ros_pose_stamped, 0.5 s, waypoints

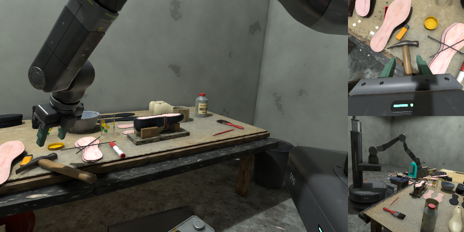R 774 -159 104, 52 -9 -85, -16 -99 1, 53. Camera 289 277 319, 26 -94 -24, -96 -27 3
pose: {position: {x: 0.7744, y: -0.1587, z: 0.1039}, orientation: {x: 0.959, y: -0.078, z: 0.272, w: 0.025}}
gripper: {position: 0.0529}

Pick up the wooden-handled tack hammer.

pose: {position: {x: 0.8095, y: -0.1629, z: 0.0885}, orientation: {x: 0.950, y: -0.083, z: 0.299, w: 0.025}}
